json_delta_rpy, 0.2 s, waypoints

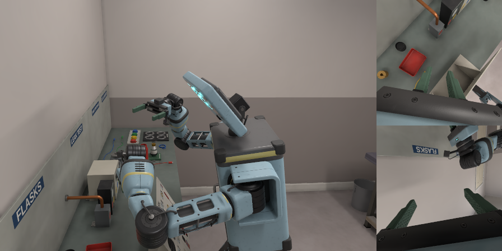R 424 -145 1396, 58 81 -7, -81 57 -11, 110. L 469 35 1126, 23 -35 -91, -83 -56 0, 34. Base. Camera 218 1102 1776, 1 -95 -32, -100 -2 2

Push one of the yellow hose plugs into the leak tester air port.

{"right": {"position": {"x": -0.9, "y": -0.2, "z": 0.6}, "rotation": {"roll": 0.4, "pitch": 0.2, "yaw": -0.1}}, "left": {"position": {"x": 0.0, "y": -0.6, "z": -1.0}, "rotation": {"roll": -0.2, "pitch": 0.2, "yaw": -0.2}}, "base": {"forward": 17.4, "left": 20.7, "turn_left": 1.3}}
